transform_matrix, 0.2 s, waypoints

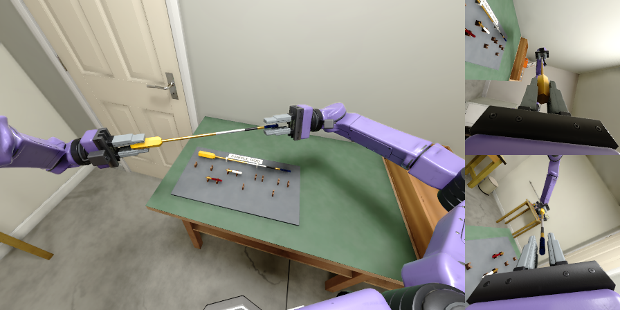R 530 -211 296, 0 100 0, 34 0 94, 24. L 531 143 297, 0 -100 0, 8 0 100, 22. Base. Head -12 47. Camera 128 -17 638, 67 -14 -73, -21 -98 0
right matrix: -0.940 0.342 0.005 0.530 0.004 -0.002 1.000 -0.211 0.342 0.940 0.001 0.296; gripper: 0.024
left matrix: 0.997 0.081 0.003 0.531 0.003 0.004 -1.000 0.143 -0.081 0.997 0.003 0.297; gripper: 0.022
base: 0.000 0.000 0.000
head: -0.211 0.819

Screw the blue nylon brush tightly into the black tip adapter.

right matrix: -1.000 0.000 0.004 0.530 0.004 -0.001 1.000 -0.229 0.000 1.000 0.001 0.297
left matrix: 0.992 0.123 0.004 0.532 0.003 0.008 -1.000 0.142 -0.123 0.992 0.008 0.298; gripper: 0.000
